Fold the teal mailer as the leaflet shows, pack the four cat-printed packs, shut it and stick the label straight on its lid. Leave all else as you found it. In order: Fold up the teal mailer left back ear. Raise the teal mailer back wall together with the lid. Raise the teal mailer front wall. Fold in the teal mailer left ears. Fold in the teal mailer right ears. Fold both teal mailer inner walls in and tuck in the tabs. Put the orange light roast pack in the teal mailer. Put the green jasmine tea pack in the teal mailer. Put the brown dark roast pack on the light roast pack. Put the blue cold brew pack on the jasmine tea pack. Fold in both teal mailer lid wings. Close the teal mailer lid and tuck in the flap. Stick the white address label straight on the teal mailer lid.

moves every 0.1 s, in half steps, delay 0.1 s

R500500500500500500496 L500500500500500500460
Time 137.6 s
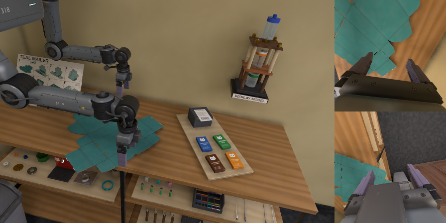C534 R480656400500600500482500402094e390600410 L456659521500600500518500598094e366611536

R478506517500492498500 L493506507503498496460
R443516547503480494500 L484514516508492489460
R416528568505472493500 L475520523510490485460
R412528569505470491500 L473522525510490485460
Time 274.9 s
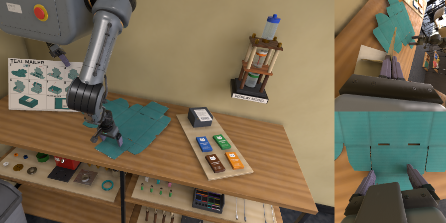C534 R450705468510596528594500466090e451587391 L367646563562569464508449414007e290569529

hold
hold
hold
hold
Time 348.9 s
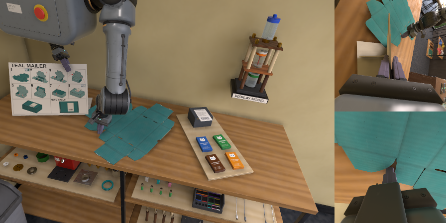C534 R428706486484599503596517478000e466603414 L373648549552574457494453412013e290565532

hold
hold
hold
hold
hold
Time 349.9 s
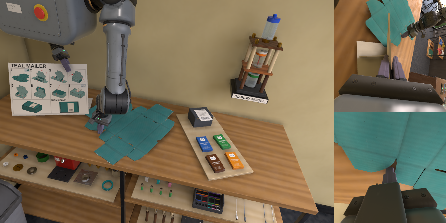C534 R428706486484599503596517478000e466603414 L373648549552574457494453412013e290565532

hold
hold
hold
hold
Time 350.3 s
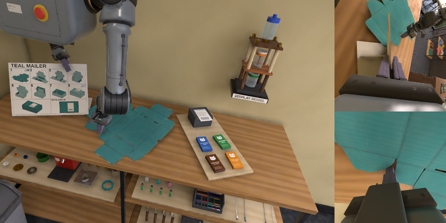C534 R428706486484599503596517479000e466603414 L373648549552574457494453412013e290565532

hold
hold
hold
hold
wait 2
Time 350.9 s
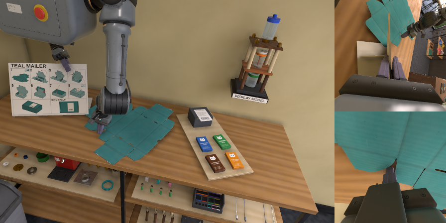C534 R428706486484599503596517479000e466603414 L373648549552574457494453412013e290565532

hold
hold
hold
hold
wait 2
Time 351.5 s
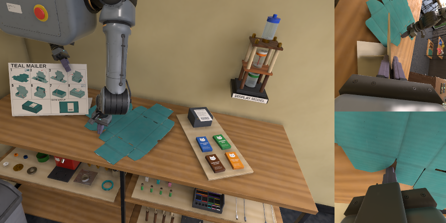C534 R428706486484599503596517479000e466603414 L373648549551574457494453412013e290565532

hold
hold
hold
hold
hold
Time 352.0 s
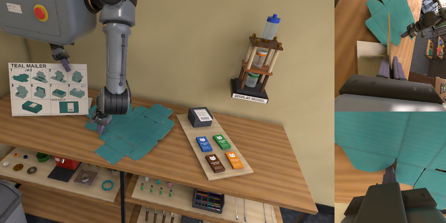C534 R428706486484599503596517479000e466603414 L373648549551574457494453412013e290565532

hold
hold
hold
hold
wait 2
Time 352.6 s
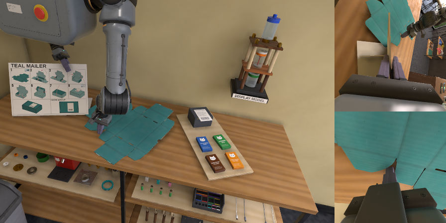C534 R428706486484599503596517479000e466603414 L373648549551574457494453412013e290565532

hold
hold
hold
hold
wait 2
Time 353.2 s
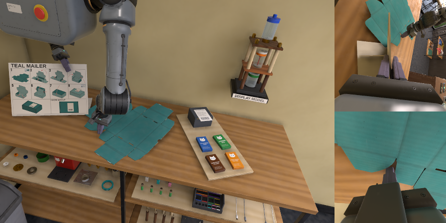C534 R428706486484599503596517479000e466603414 L373648549551574457494453412013e290565532

hold
hold
hold
hold
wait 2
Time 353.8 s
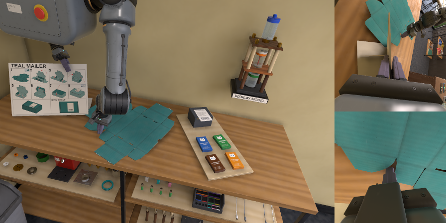C534 R428706486484599503596517479000e466603414 L373648549551574457494453412013e290565532

hold
hold
hold
hold
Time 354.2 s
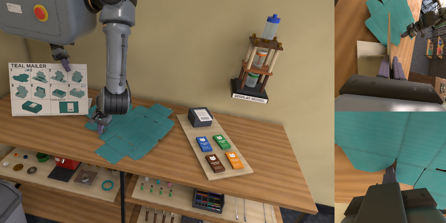C534 R428706486484599503596517479000e466603414 L373648549551574457494453412013e290565532

hold
hold
hold
hold
hold
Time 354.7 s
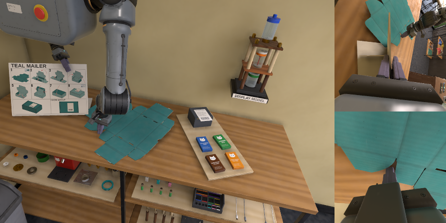C534 R428706486484599503596517479000e466603414 L373648549551574457494453412013e290565532

hold
hold
hold
hold
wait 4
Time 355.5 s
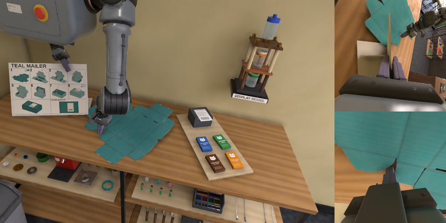C534 R428706486484599503596517479000e466603414 L373648549551574456493453412013e290565532

hold
hold
hold
hold
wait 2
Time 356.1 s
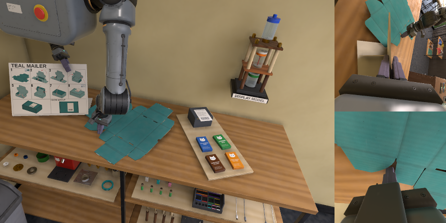C534 R428706486484599503596517478000e466603414 L373648549551574456494453412013e290565532

hold
hold
hold
hold
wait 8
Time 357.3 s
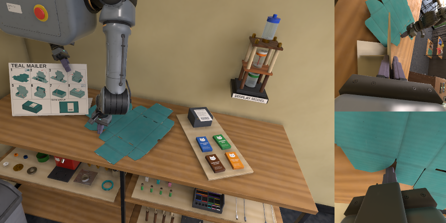C534 R428706486484599503596517478000e466603414 L373648549551574456493453412013e290565532

hold
hold
hold
hold
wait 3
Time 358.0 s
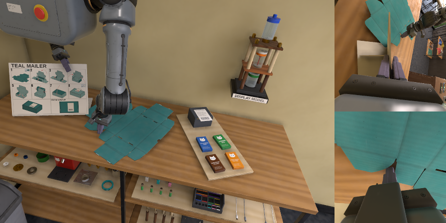C534 R428706486483599503596517478000e466603414 L373648549551574457494453412013e290565532

hold
hold
hold
hold
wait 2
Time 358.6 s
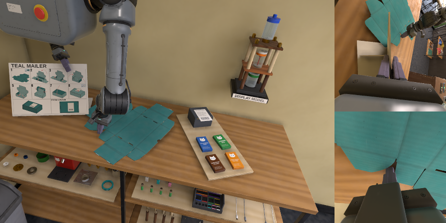C534 R428706486483599503596517478000e466603414 L373648549551574457494453412013e290565532

hold
hold
hold
hold
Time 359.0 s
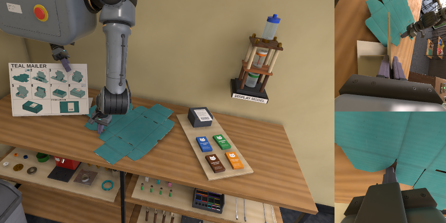C534 R428706486483599503596517478000e466603414 L373648549551574457494453412013e290565532

hold
hold
hold
hold
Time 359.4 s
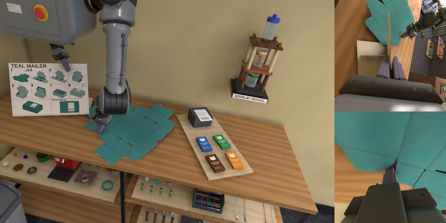C534 R428706486483599503596517478000e466603414 L373648549552574457494453412013e290565532

hold
hold
hold
hold
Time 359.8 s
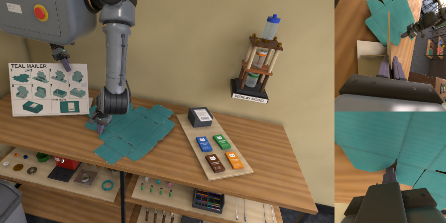C534 R428706486483599503596517478000e466603414 L373648549551574457494453412013e290565532

hold
hold
hold
hold
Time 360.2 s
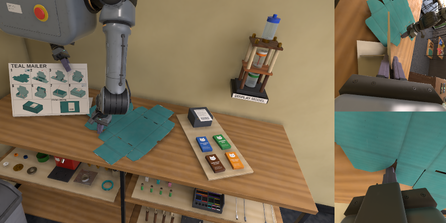C534 R428706486483599503596517478000e466603414 L373648549551574457494453412013e290565532

hold
hold
hold
hold
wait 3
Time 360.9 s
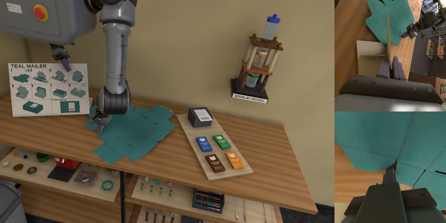C534 R428706486483599504596517478000e466603414 L373648549551574457494453412013e290565532

hold
hold
L501500490
R498502502502506500500 L502500494492508492500
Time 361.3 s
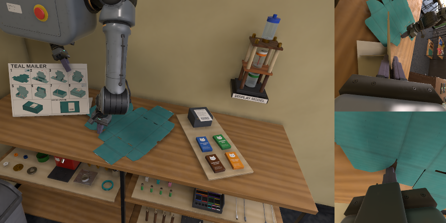C534 R428706486483598504596517478000e466603414 L373648549551574457494453412013e290565532

R496502498502512500500 L506500498492506492500
R495502490500518500500 L508498502494504492500
R495502484500520500500 L512498507496500492500
R495502480500522500500 L511498511496498492500
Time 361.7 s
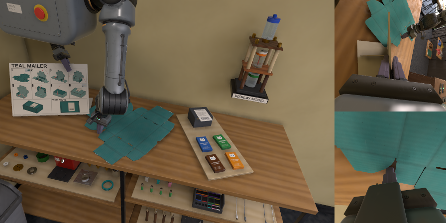C534 R428706486484599505594517471000e465603412 L374648550552574456495452412013e291566532

R495502480500524502500 L511500513496498492500
R495502480500524500500e491488482 L509500514498498492500
R497502480500522500500e495490484 L509500516500496492500
R499502480500518500500 L507498516504496494500
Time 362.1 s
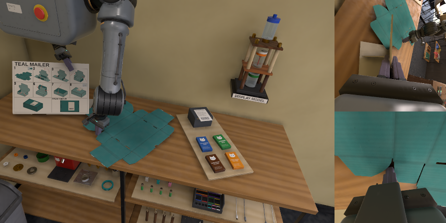C534 R427706482484598509587518455000e463601408 L376648553555572457498450414010e293567533

R501502484498514500500 L505498516506496496500
R501502488498508498500
L499500512
hold
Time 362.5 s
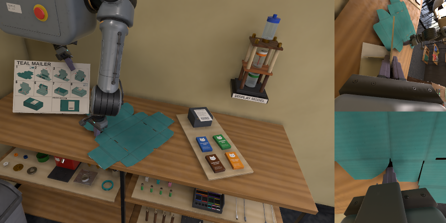C534 R426706480485598511582518446000e461599406 L377648554556571457499449414010e294568534

hold
R504502494498500500500
L498498508506500498500
hold
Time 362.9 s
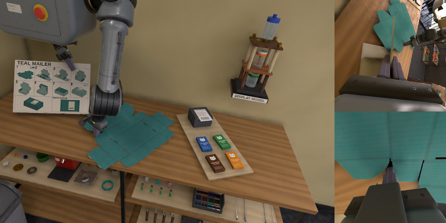C534 R426706480485598511582518445000e461599406 L377648555557570458499449414010e294568534

hold
L496498508
hold
hold
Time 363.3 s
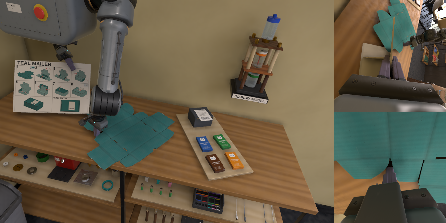C534 R426706480485598511582518445000e461599405 L378648555557570458500448414010e294568534

hold
hold
hold
hold
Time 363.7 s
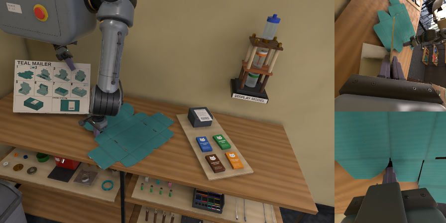C534 R426706480485598511582518445000e461599405 L378648555558570458500448414010e294568534

hold
hold
hold
hold
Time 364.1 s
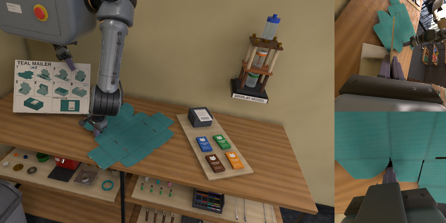C534 R426706480485598511582519445000e461599405 L378648555557570458500448414010e294568534

hold
hold
hold
hold
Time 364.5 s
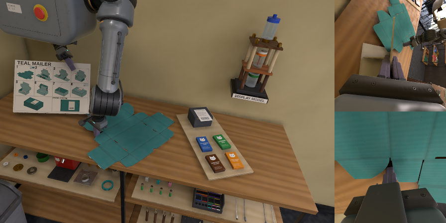C534 R426706480485598511582518445000e461599406 L378648555558570458500448414010e294568534

hold
hold
hold
hold
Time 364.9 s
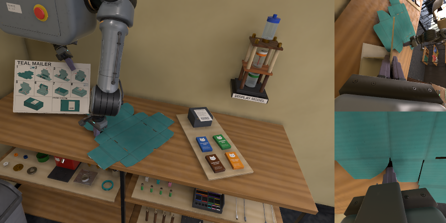C534 R426706480485598511582518445000e461599406 L378648555558570458500448414010e294568534

hold
hold
hold
hold
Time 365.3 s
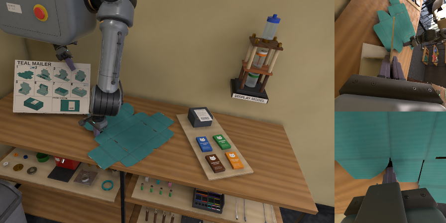C534 R426706480485598511582519445000e461599406 L378648555557570458500448414010e294568534

hold
hold
hold
hold
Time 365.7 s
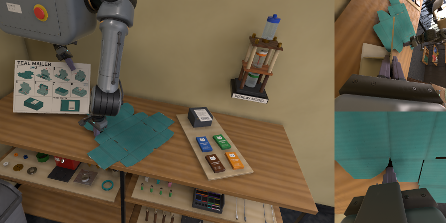C534 R426706480485598511582518445000e461599406 L378648555558570458500448414010e294568534

hold
hold
hold
hold
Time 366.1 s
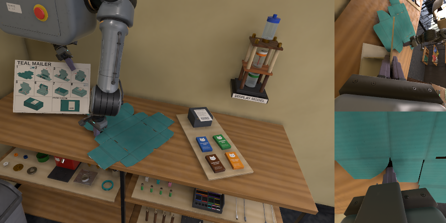C534 R426706480485598511582518445000e461599406 L378648555558570458500448414010e294568534

hold
hold
hold
hold
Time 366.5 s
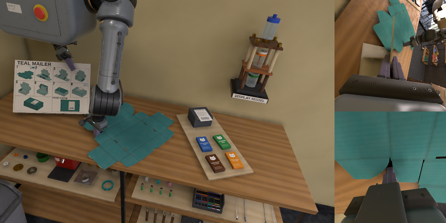C534 R426706480485598511582518445000e461599406 L378648555557570458500448414010e294568534

hold
hold
hold
hold
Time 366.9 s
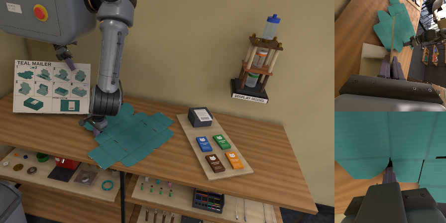C534 R426706480485598511582518445000e461599406 L378648555557570458500448414010e294568534

hold
hold
hold
hold
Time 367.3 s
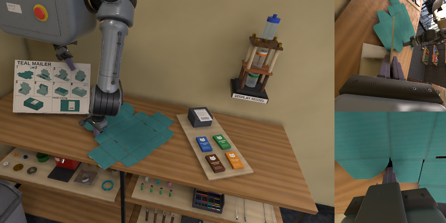C534 R426706480485598511582518445000e461599406 L378648555557570458500448414010e294568534

hold
hold
hold
hold
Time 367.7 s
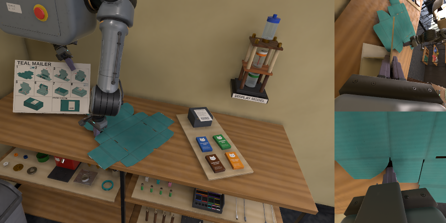C534 R426706480485598511582518445000e461599406 L378648555557570458500448414010e294568534

hold
hold
hold
hold
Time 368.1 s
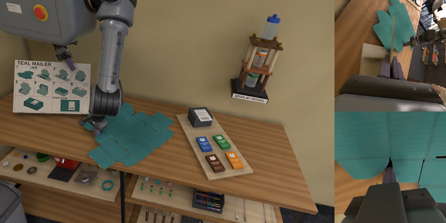C534 R426706480485598511582518445000e461599406 L378648555558570458500448414010e294568534

hold
hold
hold
hold
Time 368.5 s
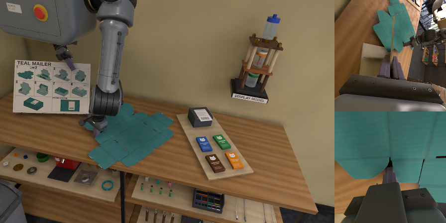C534 R426706480485598511582518445000e461599406 L378648555557570458500448414010e294568534

hold
hold
hold
hold
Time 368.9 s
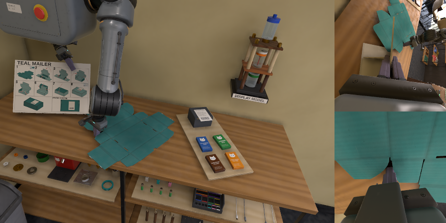C534 R426706480485598511582518445000e461599406 L378648555557570458500448414010e294568534

hold
hold
hold
hold
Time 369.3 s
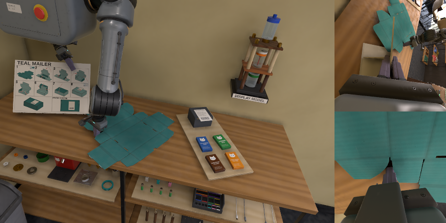C534 R426706480485598511582518445000e461599406 L378648555557570458500448414010e294568534

hold
hold
hold
hold
